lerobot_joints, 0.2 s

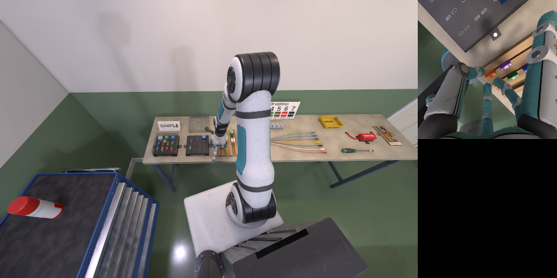R joints 9 29 127 1 23 99, 462 -62 936, 1 1 -100, -33 -95 -1, 26, tips 0 -21 146, 110 -36 132, 13 17 146, -12 17 146, -112 -37 130. Torso joints 787. Base. Camera 11 162 1723, 55 -19 -81, -33 -94 0
{"j1.pos": 9.1, "j2.pos": 29.3, "j3.pos": 127.1, "j4.pos": 1.2, "j5.pos": 23.3, "j6.pos": 98.8, "grip.pos": 16, "thumb_x.pos": 0.0, "thumb_y.pos": -20.8, "thumb_z.pos": 146.1, "index_x.pos": 110.2, "index_y.pos": -35.9, "index_z.pos": 131.7, "middle_x.pos": 12.6, "middle_y.pos": 17.2, "middle_z.pos": 146.3, "ring_x.pos": -12.1, "ring_y.pos": 16.7, "ring_z.pos": 146.4, "little_x.pos": -112.1, "little_y.pos": -36.6, "little_z.pos": 129.8, "t1.pos": 786.8, "forward.pos": 0.0, "left.pos": 0.0, "turn_left.pos": 0.0}

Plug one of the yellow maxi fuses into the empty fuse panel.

{"j1.pos": 14.5, "j2.pos": 30.1, "j3.pos": 128.0, "j4.pos": 0.1, "j5.pos": 21.7, "j6.pos": 94.6, "grip.pos": 16, "thumb_x.pos": 0.0, "thumb_y.pos": -20.6, "thumb_z.pos": 146.0, "index_x.pos": 113.0, "index_y.pos": -36.7, "index_z.pos": 128.9, "middle_x.pos": 12.7, "middle_y.pos": 17.2, "middle_z.pos": 146.2, "ring_x.pos": -11.9, "ring_y.pos": 16.6, "ring_z.pos": 146.8, "little_x.pos": -113.1, "little_y.pos": -36.9, "little_z.pos": 129.5, "t1.pos": 786.8, "forward.pos": 0.0, "left.pos": 0.0, "turn_left.pos": 0.0}
